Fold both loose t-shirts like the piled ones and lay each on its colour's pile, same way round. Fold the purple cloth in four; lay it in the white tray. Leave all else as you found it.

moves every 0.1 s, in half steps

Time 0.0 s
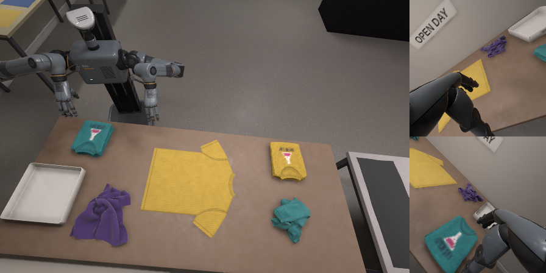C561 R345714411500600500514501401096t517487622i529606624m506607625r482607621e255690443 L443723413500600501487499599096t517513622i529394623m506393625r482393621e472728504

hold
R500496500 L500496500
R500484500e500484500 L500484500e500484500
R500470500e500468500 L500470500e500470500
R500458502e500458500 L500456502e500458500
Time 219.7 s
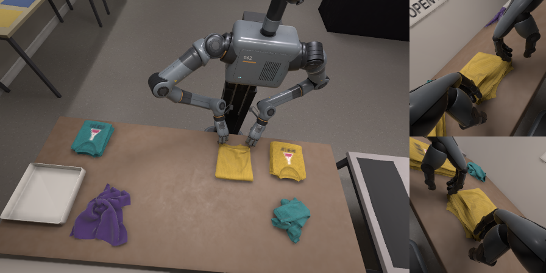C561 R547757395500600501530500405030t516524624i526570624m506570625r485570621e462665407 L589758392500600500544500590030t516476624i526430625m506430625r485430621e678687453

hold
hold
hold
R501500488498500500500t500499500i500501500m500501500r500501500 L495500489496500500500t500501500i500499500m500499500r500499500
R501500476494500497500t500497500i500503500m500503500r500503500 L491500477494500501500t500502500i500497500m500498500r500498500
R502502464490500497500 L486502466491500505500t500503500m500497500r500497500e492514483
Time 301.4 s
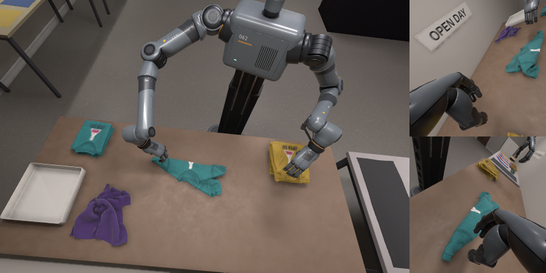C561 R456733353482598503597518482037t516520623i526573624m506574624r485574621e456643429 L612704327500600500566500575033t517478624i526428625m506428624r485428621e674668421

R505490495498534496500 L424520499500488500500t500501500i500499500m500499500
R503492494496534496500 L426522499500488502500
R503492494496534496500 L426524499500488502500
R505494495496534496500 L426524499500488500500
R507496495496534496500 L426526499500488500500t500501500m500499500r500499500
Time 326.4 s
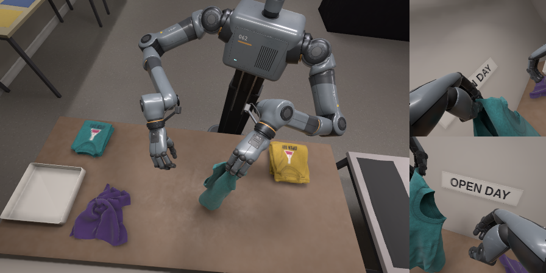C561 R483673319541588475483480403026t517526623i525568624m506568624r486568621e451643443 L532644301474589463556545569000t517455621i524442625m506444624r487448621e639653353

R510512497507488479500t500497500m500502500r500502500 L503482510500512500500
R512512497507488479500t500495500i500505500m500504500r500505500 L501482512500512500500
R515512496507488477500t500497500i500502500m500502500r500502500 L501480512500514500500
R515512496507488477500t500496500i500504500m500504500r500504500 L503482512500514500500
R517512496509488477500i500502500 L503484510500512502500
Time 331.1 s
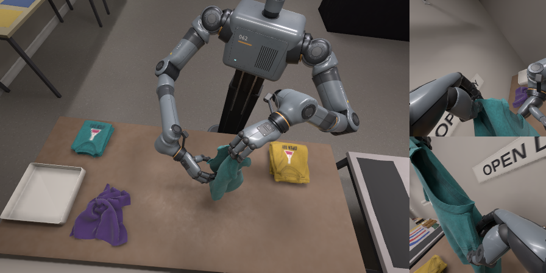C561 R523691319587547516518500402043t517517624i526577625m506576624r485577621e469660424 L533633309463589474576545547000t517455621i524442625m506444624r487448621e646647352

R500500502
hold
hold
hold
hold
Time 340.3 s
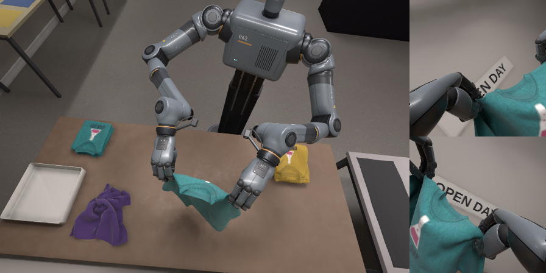C561 R483659300511589455477459412000t517543621i524556625m506556624r487551621e457645427 L532643277472583452550555567000t517455621i524442625m506444624r487448621e633654352

R484484484492512517500m500493497 L492520483498492502500e486506500
R484486484492512517500 L490522485498492502500
R486488482492512517500r500499500 L490522485498492500500
R488488482492510517500t503521491 L488522484498492500500
R488488482492510517500 L486522484498492502500
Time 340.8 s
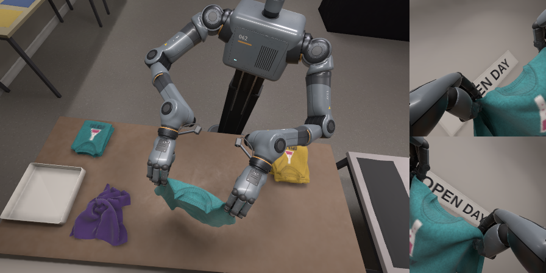C561 R478655295490585449476448418000t517543621i524556625m506556624r487550621e461647423 L530649271475582448544557569000t517455620i524442625m506444624r487448621e628656352

R488490482494512517500 L486522486498492502500
R489494487494510513500i498481492m500492496 L489518489498494502500
R495496489495506509500t503521490 L493512491498496502500
R496496496497504506500 L496506496
Rr500499500
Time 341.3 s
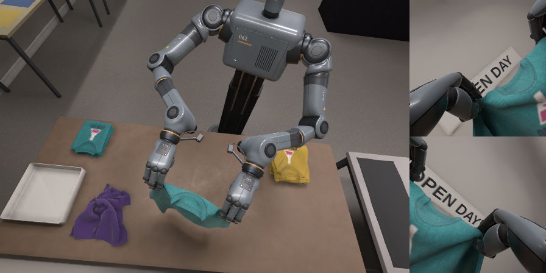C561 R475653291477581446476442423000t517543621i524557625m506556624r487550621e463648420 L527653268476581446540559570000t517455620i524442625m506444624r487448621e623658353

hold
hold
R502500500
hold
hold
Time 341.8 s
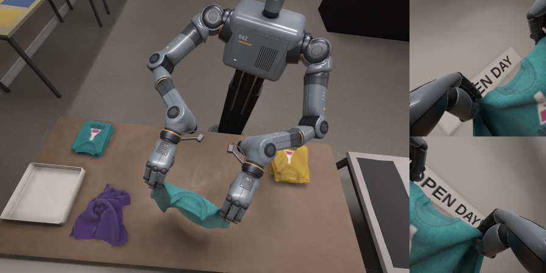C561 R475653291476581446476442423000t517543621i524557625m506556624r487549621e463648419 L527653269476581446540559570000t517455620i524442625m506444624r487448621e623658353

hold
hold
hold
hold
hold
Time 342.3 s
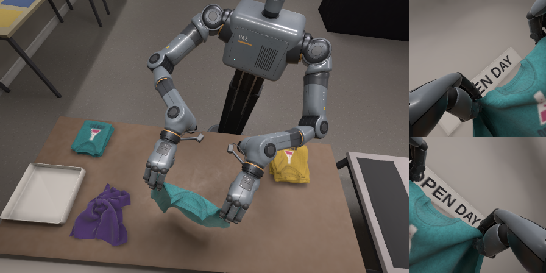C561 R475653291476581446476442423000t517543621i524557625m506556624r487549621e463648419 L527653269476581446540559570000t517455620i524442625m506444624r487448621e623658353

hold
hold
hold
hold
hold
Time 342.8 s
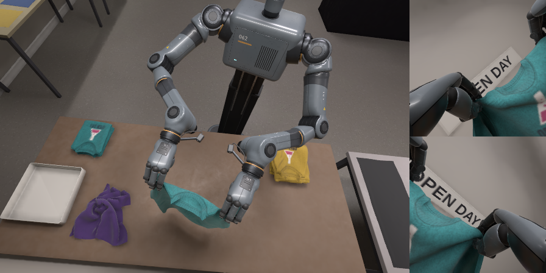C561 R475653291476581446476442423000t517543621i524557625m506556624r487549621e463648419 L527653269476581446540559570000t517455620i524442625m506444624r487448621e623658353

hold
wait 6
R498516500 L500516498
R494534497 L501534494
R492552497e507518507 L501552492502498500500
R494562497498502498500e509522507 L501562494
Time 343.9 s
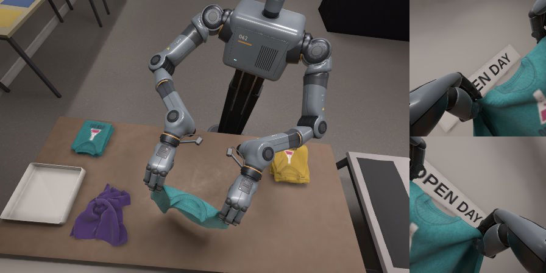C561 R474659291476581446476442423000t517543621i524557625m506556624r487549621e464650420 L527659267477581446540559571000t517455620i524442625m506444624r487448621e623660354

R496568500 L502568498502498502500
R500564504 L504564502
R504558515502502498500 L509558513500498500500e510522521
R509558527 L515556526502498500500
R518554538 L520550537
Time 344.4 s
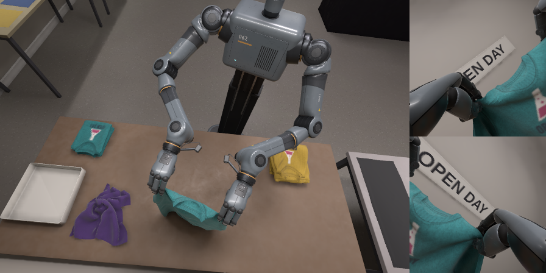C561 R474675292477582447473442423000t517543621i524557625m506556624r487549621e467658424 L528675269477581447539558572000t517455620i524442625m506444624r487448621e625667360

R521552547502500498500 L521552547504498500500
R520550551e497524542 L522550551
R518550552502502498500e497522542 L522548549502498498500
R518552550504502498500e499522540 L521548547502500498500
R519550546504500498500e502520536 L519548545504500498500
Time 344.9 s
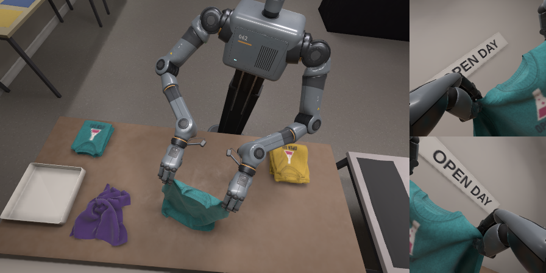C561 R480690306478583449472444422000t517543621i524557625m506556624r487549621e467665435 L535690283478583449538556574000t517455620i524442625m506444624r487448621e632675370

R519548545504500498500 L521548543
R519548545504500498500 L521548543504498498500
R519546546 L521546547504498498500e524512533
R518546548504500498500 L518544548504500498500
R518546548504502496500 L521544547504500498500
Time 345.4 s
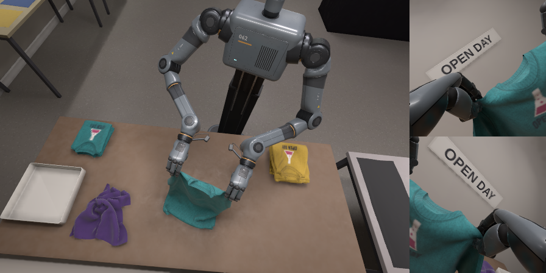C561 R485703319479585452471447420000t517543621i524557625m506556624r487549621e469670445 L540703295479585451538553576000t517455620i524442625m506444624r487448621e639679380

R520546549 L521546547504500498500
R522546549504500498500e504510535 L521544547504498498500
R520546549504500498500 L521544547504498498500
R518544548504500498500 L521542547
R520544549504500498500 L520542549504500498500
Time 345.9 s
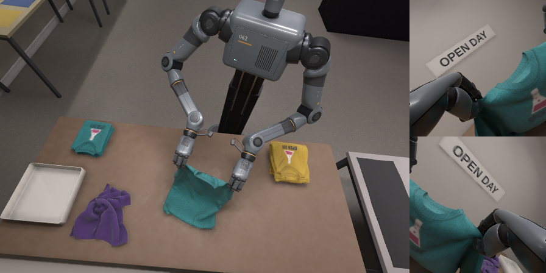C561 R491715332480587455469450419000t517543621i524557625m506556624r487549621e471673455 L546715308480587454538550578000t517455620i524442625m506444624r487448621e644682391

R520544549504500498500 L520544549e522504535
R522544549504500496500 L521546547504500498500e520502533
R520546549504500496500 L521546547506500499500e518502534
R519546546504500498500 L521544547506498499500e516500534
R519546546506500499500 L521544547504498496500
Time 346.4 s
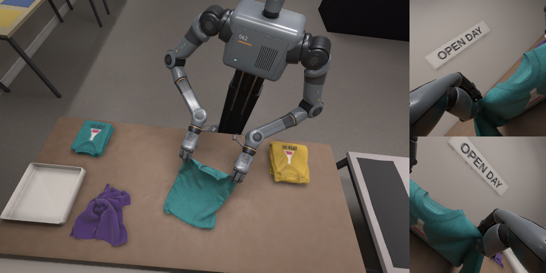C561 R496726344482589458468454417000t517543621i524557625m506556624r487549621e474675464 L551726320481589458539546580000t517455621i524442625m506444624r487448621e650683401

R521544547506500497500e507502525 L521546547504500496500
R521546547506500497500e505502523 L519546546506500499500
R518546548506500497500 L519546546506500497500
R518546548506500497500 L519544546506500497500
R521544547506500497500 L519544546506500499500
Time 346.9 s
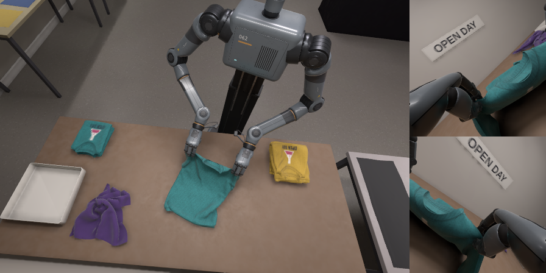C561 R502739358484592463467460415000t517543621i524557625m506556624r487549621e477676471 L557739334484591463540540582000t517455621i524442625m506444624r487448621e653683409

R522544549506500497500 L520546549506500497500
R520544549506500499500 L521544547506500497500
R520544549506500499500e508500519 L520542549506500497500e512494520
R520542549506500497500e506500517 L520542549506500497500
R518540550506500497500e508500519 L520540549506500499500
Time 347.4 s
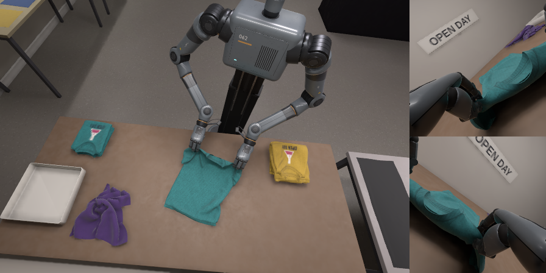C561 R508751371486594468466466413000t517543621i524557625m506556624r487549621e480677477 L563751347487594468541535585000t517455621i524442625m506444624r487448621e656682416

R520540551506500497500e510500521 L520540551508500499500
R522538553508500497500e512500520 L522538551508500497500
R522536551508500497500e512500520 L520536551506500497500
R517530542e508500515 L517530542504500496500
R513522530502500498500 L513522530504500498500
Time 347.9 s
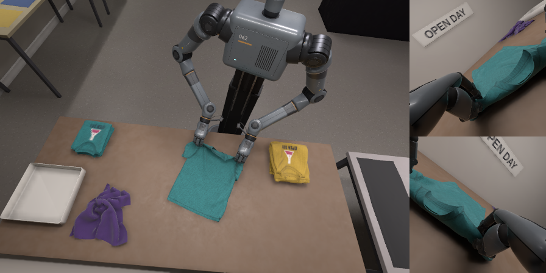C561 R514760384489596474465471411000t517543621i524557625m506556624r487549621e483677482 L568760360488596473541529586000t517455621i524442625m506444624r487448621e658680422

R506512517 L506510515
R502502504502500500500
hold
hold
hold
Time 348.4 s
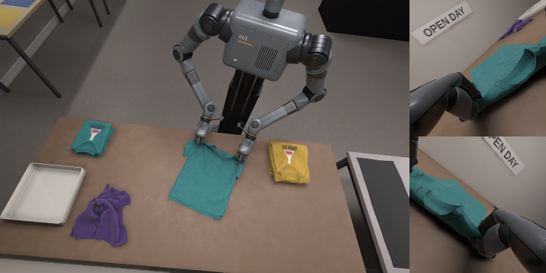C561 R515762387489596475465473411000t517543621i524557625m506556624r487549621e483677483 L570762363489596475541528587000t517455621i524442625m506444624r487448621e659680423

R500500500 L500500500
hold
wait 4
R502502502t503518492i499483493m500493497r500501500 L502502502t502487495i499513495m500505498
R501504506502500498500t501507497i499491496m500497498r500505500 L504504504502500498500t502490496i499512496m500504498
R503506508504500498500t500495501i500500499m500502500r499510501 L503508508504500498500t502494498i499509497m500502499r500498500
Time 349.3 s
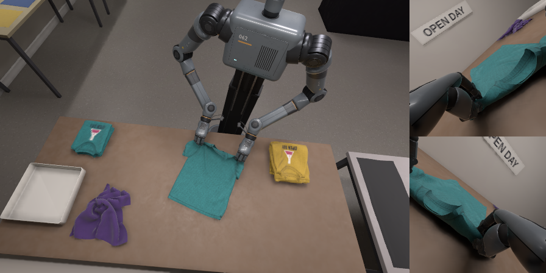C561 R515763387489596475465473410000t517543621i524557625m506556624r487550621e484677483 L570763363489596475541527587000t517455621i524442625m506444624r487448621e659680423

R505506511504500498500t500492502i500502499m500503500r499507500 L503506510504500498500t501504501i500503499m500499500r500495500
R507506513506500497500t500487502i501507499m500507500r499507500 L505506513506502497500t500512503i500496500m500494501r499493499
R507504513508498497500t500492501i500505500m500504500 L505504513508502497500i500498500m500496501r499494500
R505502511508498497500t500492500i501507500m500506500r499508500 L505502513508502497500t500514501i501492500m500492500r499491500
R507502513508498497500t500497500i500503500m500503500r500505500 L505502513509502495500t500504500i500498500m500499500r500496500
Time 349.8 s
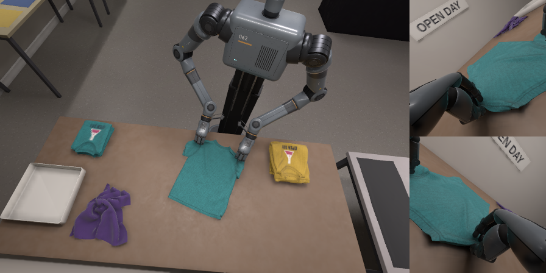C561 R517764390492598481465480409015t517531623i525563624m506562624r486561621e484677484 L571764367491598482543520588013t517468624i525439625m506438625r486439621e660679424

R510502515510496497500t500494500i501506500m500506500r499507500 L504502517509504495500t500506500i501494500m500494500r499493500
R514502520510494497500t500497500i500503500m500503500r500503500 L503502523511506495500t500502500i500498500m500498500r500497500
R516502520511494495500t500495500i500504500m500505500r500505500 L505502527511506493500t500506500i501494500m500494500r499494500
R518502522513494495500 L503500529511506493500
R520500522510492497500 L502500530511508495500
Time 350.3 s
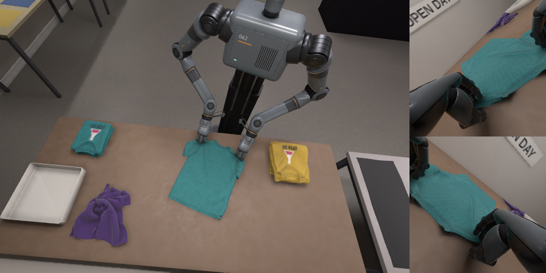C561 R521765396496600491469490406028t517524623i526569624m506569624r485569621e483675486 L573765373496600491548510587027t517475623i525432625m506431625r485431621e661678424

R519500524510492497500 L502500530508508497500
R517500524508494497500 L504500531508506497500m500499500
R517498526506496497500e493494505 L504498531506504497500
R515496530506498497500e493492507 L508498531506502497500
R511494529e497492512 L513496530
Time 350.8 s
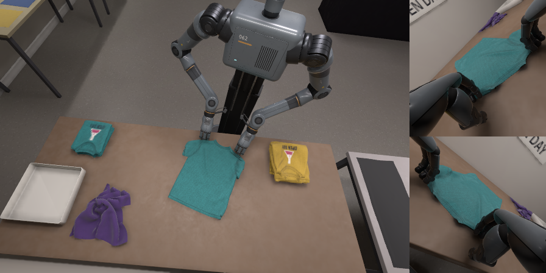C561 R525764403499600498473498404030t517523623i526569624m506570624r485570621e481674488 L574765382499600498552502585030t517476623i526430625m506430625r485430621e664676425

R507492523504500498500 L512492520502500498500
R504488515 L511486509502500498500
R499480510 L510478501
R495472507 L510472499
R493466507 L508466499
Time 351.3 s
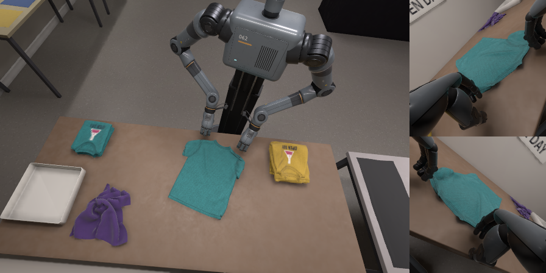C561 R526760407500600500473500404030t517523623i526569624m506570624r485570621e479671491 L577760384500600500552500585030t517476623i526430625m506430625r485430621e668673427

R491464507 L508464499e521482494
R492466503 L510466501e519482492
R490468501 L508468499
R490470501502500500500 L508470497502500498500
R490472499504500498500 L509470495504500498500
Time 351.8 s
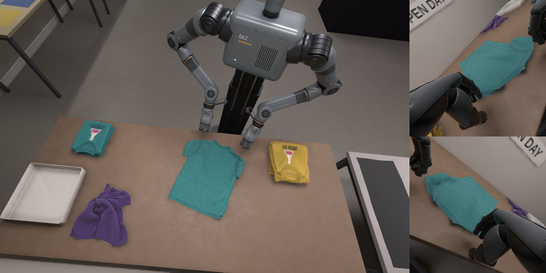C561 R524751408500600500474500404030t517523623i526569624m506570624r485570621e476666494 L580751384500600501552499585030t517476623i526430625m506430625r485430621e673668426

R488472499 L509472493
R486472498502500498500 L509472491502500498500
R486472498504500498500e478482495 L507472489504500498500
R486472496e479482493 L508472487
R484472496504500500500 L508472485502502498500
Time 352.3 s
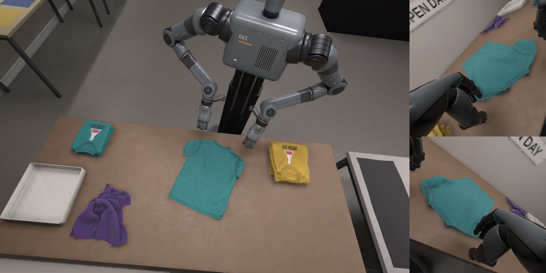C561 R520743408502600503474504404030t517523623i526569624m506570624r485570621e471661493 L582743382501600504552496585030t517476623i526430625m506430625r485430621e676665423

R483472494 L508474483502500498500
R481474494502500498500 L508474481504500498500
R481474494502500498500 L508474481
R481474492504500498500 L507474479502500498500
R481476492 L507474479502500498500
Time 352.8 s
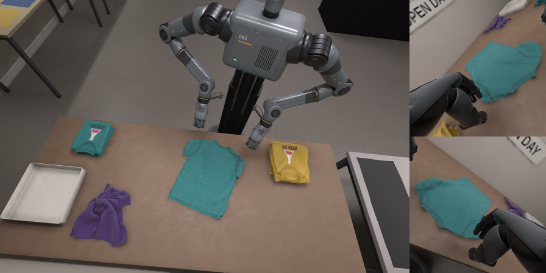C561 R515736407503600507474507404030t517523623i526569624m506570624r485570621e466655493 L584736376503600506552493585030t517476623i526430625m506430625r485430621e679662418

R483480492502500500500 L506480483e509488475
R487486494 L504486486502500500500e507490479
R492492497502500498500 L503492494e503496490
Le500500498
L500500500
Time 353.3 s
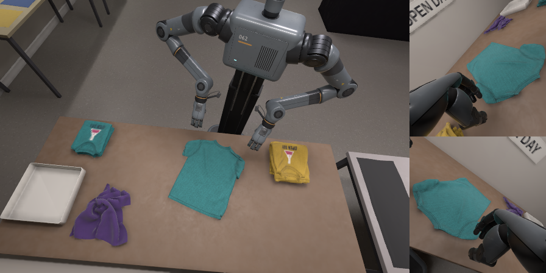C561 R512733405504600508474509404030t517523623i526569624m506570624r485570621e463653492 L585733373503600508552492585030t517476623i526430625m506430625r485430621e681660415

R500500500
hold
hold
R508490487500494502500i500501500 L498492482500506500500
R517480472500486502500m500501500r500501500 L496482461498514500500
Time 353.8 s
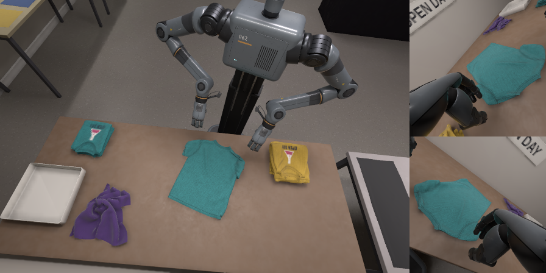C561 R513731404503600508477508403030t517523623i526570624m506570624r485570621e463653491 L585732371503600507554492584030t517476623i526430625m506430625r485430621e681660413

R530470453500476500500 L493474437498520502500
R537462442500468500500t500499500 L489468420496524504500
R543458439500466500500e484514430 L486466414496528504500
R545460441500466500500i500501500m500501500r500501500 L486468416496528504500
R547464443500466500500 L484468418496528504500
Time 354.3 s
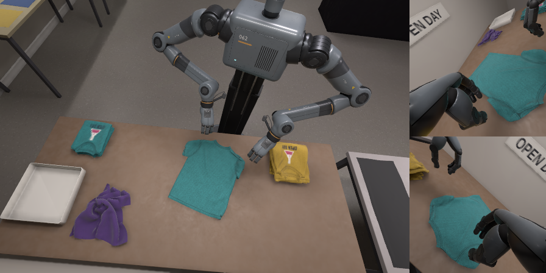C561 R524722388500600508506508401032t517523623i526571624m506571624r485572621e460658475 L582724349502600503573496569030t517476623i526430625m506430625r485430621e681652394

R549466445500466500500t500499500 L483470419496528504500
R551470446500466500500 L481474421496528504500
R553474446500466500500t500499500i500501500 L481478421496528504500
R557476446500466500500 L477482421498530504500
R556478448500468500500t500499500m500501500r500501500 L475484423500532504500
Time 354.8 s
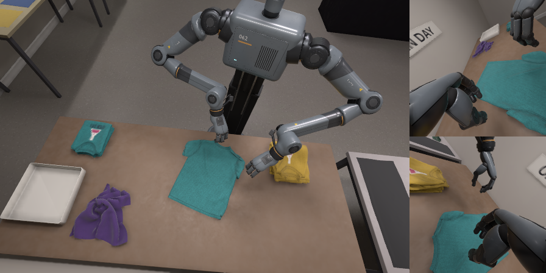C561 R538714374497600508537509408034t516522623i526572624m506572624r485572621e461662453 L576718327500600500588500547030t517476623i526430625m506430625r485430621e676643375

R560480451500468500500 L469482424499534506500
R562482453500466500500t500499500i500501500r500501500 L464482425499534506500
R566482453500466498500e524492412 L456484426500534504500
R568482454500466498500t500499500m500501500r500501500 L452486426500534504500
R570484454498466498500 L446486427497534506500
